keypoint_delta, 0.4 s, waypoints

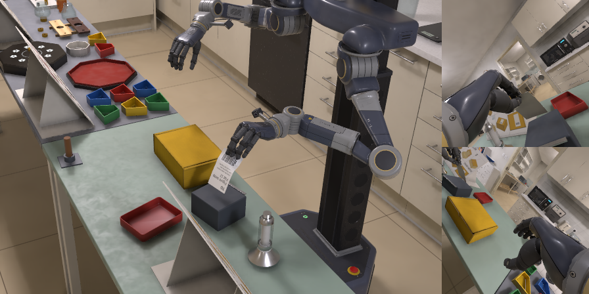R -99 883 1951, -18 94 -29, -50 -34 -79, 66, tips 15 7 124, 21 87 125, 4 87 126, -12 88 122, -28 90 109. L 54 924 1461, -60 58 -55, 42 82 39, 0, tips 15 -40 124, 22 -50 126, 5 -53 124, -12 -46 121, -28 -49 110. Base. Camera 1118, 1 53 85, 100 -2 0

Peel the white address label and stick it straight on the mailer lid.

R500500500497499496502502504t500500500i500500500m500500500r500500500l500500500 L500486500500499499500499499t501492497i499507497m500503499r500500500l500499500 B500500500
